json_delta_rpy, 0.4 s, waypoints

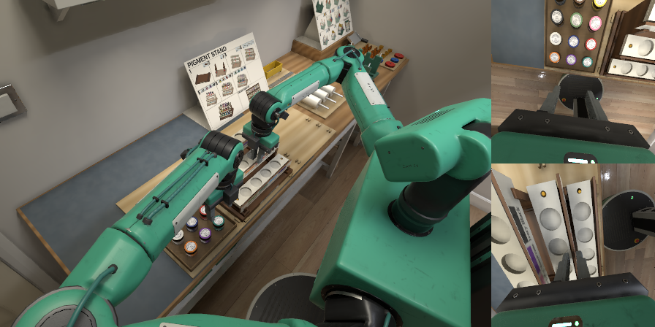R 451 -214 140, 0 1 -100, -98 20 0, 14. L 424 63 212, 0 0 -100, -23 -97 0, 52. Camera 217 407 832, 27 -62 -74, -87 -48 8

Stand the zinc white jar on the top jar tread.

{"right": {"position": {"x": 0.4, "y": -142.9, "z": 56.6}, "rotation": {"roll": -0.1, "pitch": 0.0, "yaw": -0.1}}, "left": {"position": {"x": 89.9, "y": 40.8, "z": -103.1}, "rotation": {"roll": -0.2, "pitch": 0.2, "yaw": -25.4}}}
